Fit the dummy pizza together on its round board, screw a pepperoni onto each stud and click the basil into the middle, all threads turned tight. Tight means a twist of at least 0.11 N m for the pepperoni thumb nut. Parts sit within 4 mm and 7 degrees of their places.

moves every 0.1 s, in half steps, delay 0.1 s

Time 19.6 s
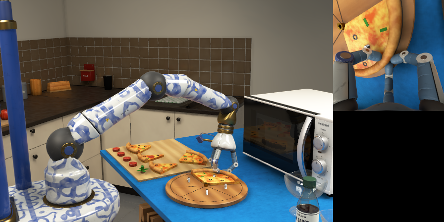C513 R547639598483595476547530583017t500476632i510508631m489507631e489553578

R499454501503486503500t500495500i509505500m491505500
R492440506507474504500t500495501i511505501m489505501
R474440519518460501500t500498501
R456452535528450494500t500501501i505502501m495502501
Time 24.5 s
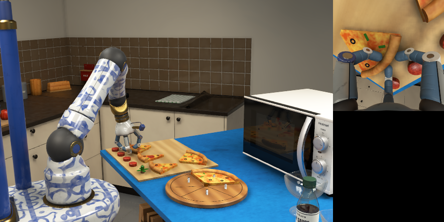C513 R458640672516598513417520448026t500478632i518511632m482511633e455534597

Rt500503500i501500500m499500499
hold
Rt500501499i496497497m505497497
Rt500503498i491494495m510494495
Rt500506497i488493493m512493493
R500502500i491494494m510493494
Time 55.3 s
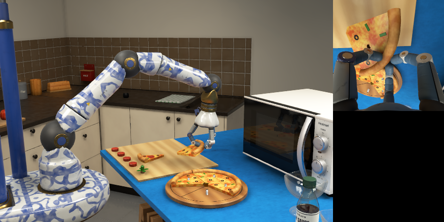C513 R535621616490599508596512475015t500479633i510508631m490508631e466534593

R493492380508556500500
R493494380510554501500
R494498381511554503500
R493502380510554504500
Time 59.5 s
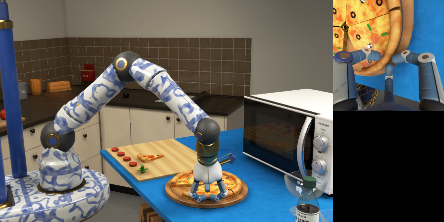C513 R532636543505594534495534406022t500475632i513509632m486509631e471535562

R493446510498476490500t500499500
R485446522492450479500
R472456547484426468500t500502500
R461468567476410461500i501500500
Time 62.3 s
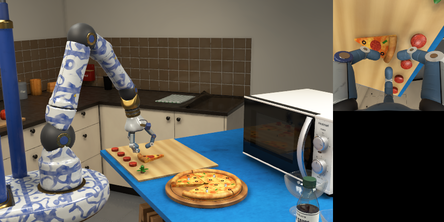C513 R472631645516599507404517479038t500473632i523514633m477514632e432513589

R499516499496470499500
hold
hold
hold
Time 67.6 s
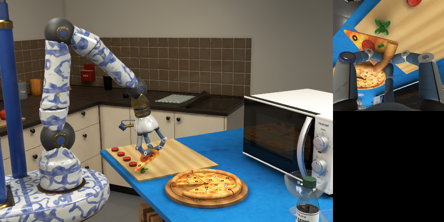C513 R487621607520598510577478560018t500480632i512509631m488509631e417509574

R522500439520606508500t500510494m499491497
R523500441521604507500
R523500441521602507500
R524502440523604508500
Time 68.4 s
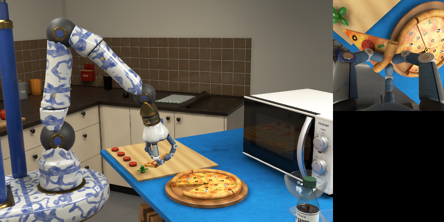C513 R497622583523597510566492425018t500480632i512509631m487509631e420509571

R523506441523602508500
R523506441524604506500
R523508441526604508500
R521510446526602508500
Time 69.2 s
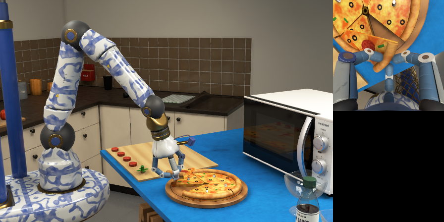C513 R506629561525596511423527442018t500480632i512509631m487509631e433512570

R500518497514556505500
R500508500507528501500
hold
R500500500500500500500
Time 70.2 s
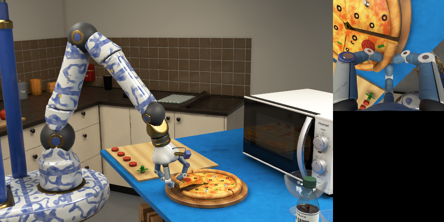C513 R505633561524597510410526464018t500480632i512509631m487509631e438513571

R500518500
R499518501
R501516501501500499500
R501514501501500496500
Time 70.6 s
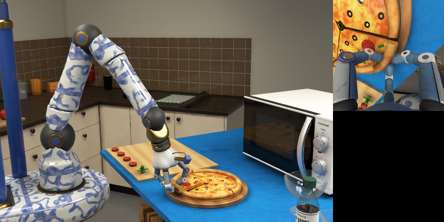C513 R505637561524597511410526464018t500480632i512509631m487509631e441514570

R504510501
R504506501500500497500
R504504501
R504504501503500497500
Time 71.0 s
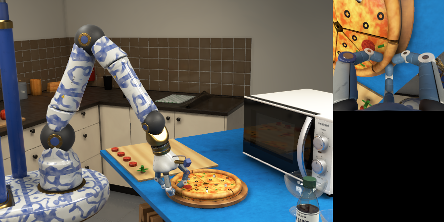C513 R506639561526596511411528464018t500480632i512509631m487509631e442515570

hold
hold
hold
R500500500t500505497i499496499m501497499
R500498500t500500501i499500500m500500501
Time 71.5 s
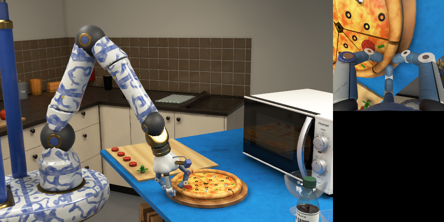C513 R506639561527596512411529465018t500480631i512509631m486509632e442515569

Rt500499500i501500500m499500500
R500492500t500498500i502501500m498501500
R500470500t500498500i503501500m497501500
R500446500t500497500i503501500m497501500
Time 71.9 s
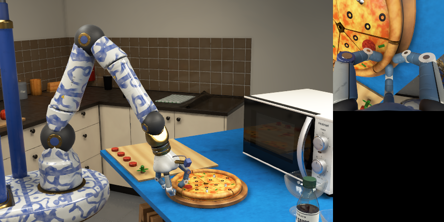C513 R506638561527596512411529465022t500478632i513510632m485510632e442514569

R499430501t500494500i508504500m493503500
R499428499499500501500t500496500i508503500m493503500
R499452499t500498501i506502501
Ri503501501
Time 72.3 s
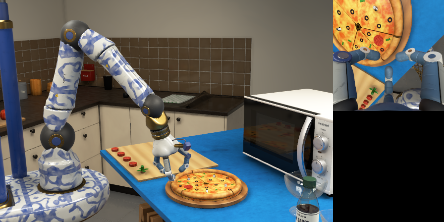C513 R506624561527596512411529464035t500473632i521513632m479513632e431511570

hold
Ri501500500
Rm499500501
Rt500494506i506503506m494503506
Rt500478513i521512514m479512514
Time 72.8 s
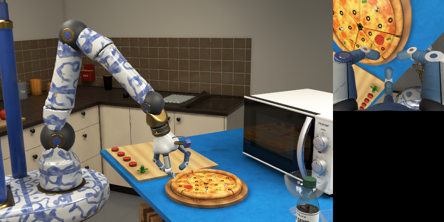C513 R506623561526596512411529464038t500473633i523514632m477513632e429511570

Rt500463514i532518514m468519514
Rt500455507i536521508m464521508
Rt500468501i529516501m471516501
Rt500483498m484509498
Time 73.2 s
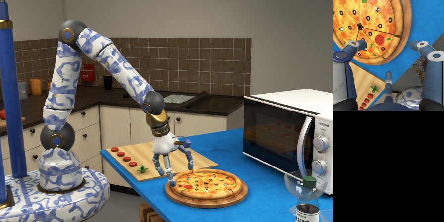C513 R506623561526596512411529464125t500428649i560535649m440535649e430511570

Ri507504498
hold
R500498503500496500500t500505500i498499500m502499500
R493488513494480500500t500513500i493496500m507496500
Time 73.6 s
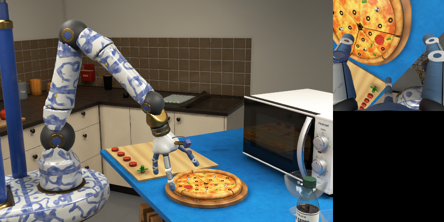C513 R506623561526596512411529464142t500418647i571541647m430541647e429511570

R484476529486460500500i490494500m510494500
R463474565479440505500t500509499i491495499m509495499
R444478596475426509500t500506499i491495499m509495499
R436484611476420511500t500505500i490495500m509495500
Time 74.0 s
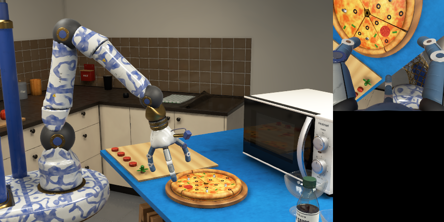C513 R502619568522597510424524439122t500432647i561535647m440535647e424509570

R435488612479418508500t500504500i489494500m510494500
R434492613485416505500t500506500i489494500m511494500
R434496613487416502500t500507500i490494500m510494500
R432502615489416503500t500508500i490494500m510494500
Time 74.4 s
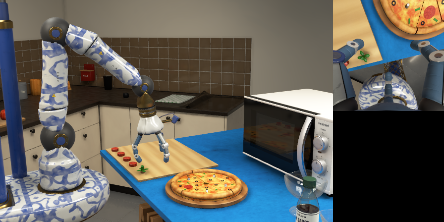C513 R486617595514599504479506402096t500440646i547527647m453527647e413508571

R434508616492414506500t500508500i490494500m510494500
R435514615493414513500t500508500i490494500m510494500
R436520611493416516500t500508500i490494500m510494500
R449536592495416514500t500510500i490494500m511494500
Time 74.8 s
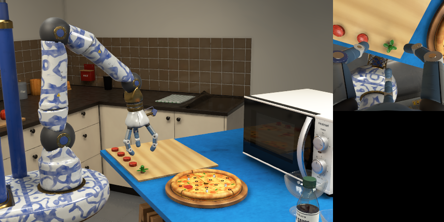C513 R473618615508600503533500406074t500449647i536521647m464521647e415509574

R462552566497418511500t500512500i490494500m510494500
R480552536500434508500t500512500i496497500m505498500
R492540514502454504500t500512500i496498500m504498500
R497520503501476501500t500503500
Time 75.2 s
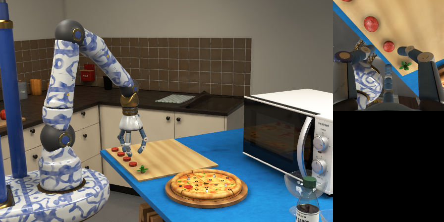C513 R465627630500600501579501438048t500462647i526515647m475515647e424511584

R500506500t500503499i492496498m507495498
Rt500502500i499500500m500499500
R500500500t500504500
R500502500t500501501i505503501m495503501
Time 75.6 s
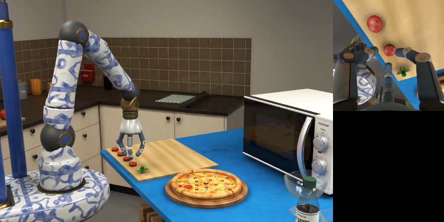C513 R464630630499600501585501447037t500469646i521512646m479512646e426511585

R503514497
R506528494
R504528496m499501500
R503522497503500500500
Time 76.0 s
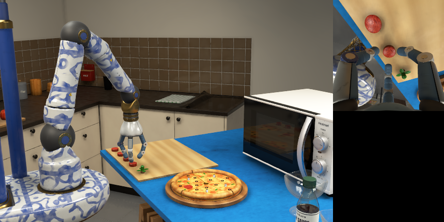C513 R465634630499600501585502447043t500470647i525515647m474514647e429512587

R501516499
R500514500500500500500
R501510501
R501506501
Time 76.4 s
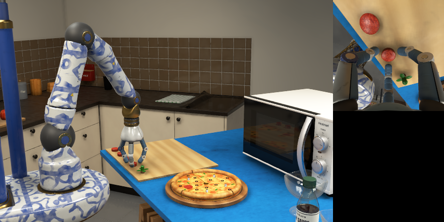C513 R465637630499600502585502447044t500469647i525515647m474515647e431513589

hold
hold
hold
Rt500506500i495497500m505497500
hold
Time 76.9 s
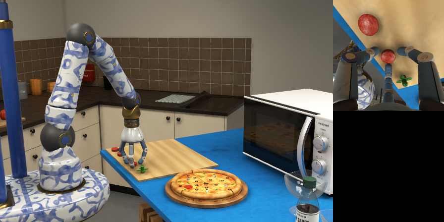C513 R465638630499600502585502447044t500470647i525515647m474515647e431513589

Rt500506500i495497500
Rt500506500i495497500m505497500
Rt500506500i495497500m505497500
Rt500506500i495497500m505497500
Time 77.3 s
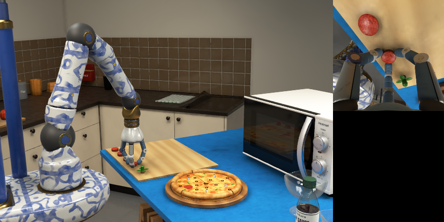C513 R465638630499600502585502447029t500478648i519511647m480511647e431513589

Rt500504498i496497498m504498498
R500502500t500508496i491494495m509495495
Rt500511494i486491492m514491492
Rt500512494i486492492m514491492
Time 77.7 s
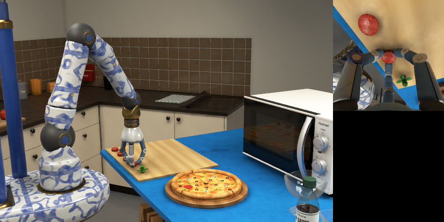C513 R465638630499600502585502447026t500480647i518510647m481511646e431513589

R499496499m514491493
R500492500t500508497i491495496m509494496
R500484500
R500476500
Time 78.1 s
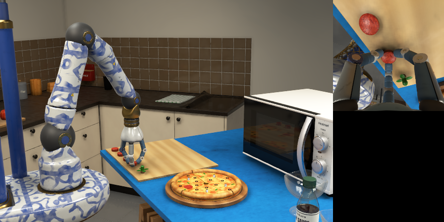C513 R465637630499600502585502447026t500479647i518510646m481511646e430513589

R500468500
R501462499
R501468499
R499484499
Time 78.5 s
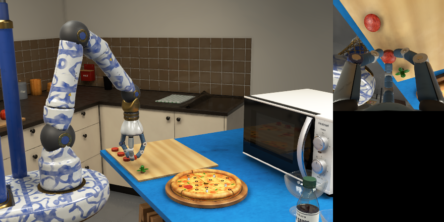C513 R465629629499600502585502447026t500479647i518511646m481511646e426511584

hold
R500500500
hold
R500492500500486500500
R500476500500460500500
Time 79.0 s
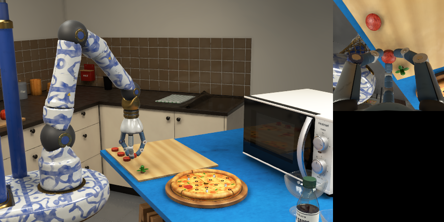C513 R465629629499600502585502447026t500479647i518511646m481511646e425511584

R515462493501432493500
R540454478502408483500i490495495m510492495
R567458462501398473500t500510496i488494495m511492494
R588470448498396465500t500511495i487494494m513491493
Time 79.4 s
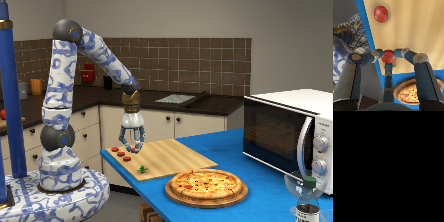C513 R469622627504600504599496490026t500479647i518511646m481511646e421510580

R602482442493394463500i487493494m514491493
R607488439485394466500
R610492439479394472500t500511495
R612496441474394478500
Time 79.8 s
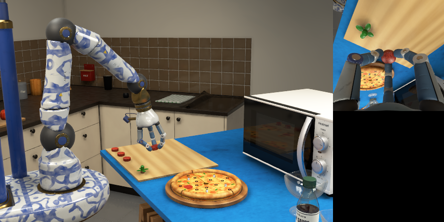C513 R493617615525596511568474569026t500480646i517511646m481511646e421509576

R612500441470394485500
R612504441467394494500
R613508439466394504500
R614514440468394514500
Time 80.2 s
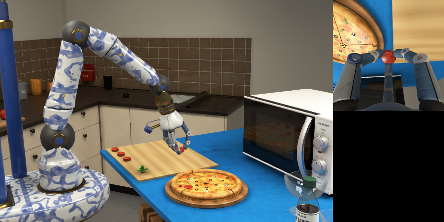C513 R517617602524597511496490599026t500480646i517511646m481511646e439514577

R612520443469394521500
R605528448474394525500
R578534461482408522500
R541536481492430512500
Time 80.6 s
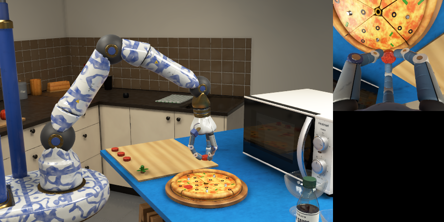C513 R537620592505600503434501575026t500480646i517511646m481511646e460525576

R510526496497456503500
R499512501499480499500
R500502500500494497500
hold
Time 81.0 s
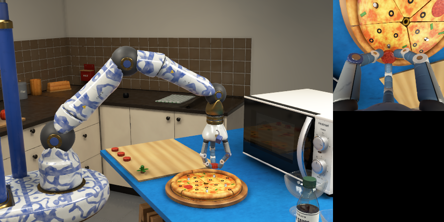C513 R542626589500600500412500547026t500480646i517511646m481511646e469532574

hold
R498508493501502499500
R498518487503502500500
R498522487
